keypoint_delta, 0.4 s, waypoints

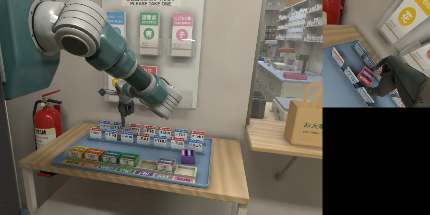R -172 417 1154, 2 100 2, -14 -1 99, 45, tips 15 6 125, 15 88 126, 6 43 74, -10 40 66, -21 39 59. Base. Camera 527, 1 28 96, 100 -3 0

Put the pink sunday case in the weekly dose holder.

R489515519489499494498499504t500500500i500500500m500500500r500500500l500500500 B500500500
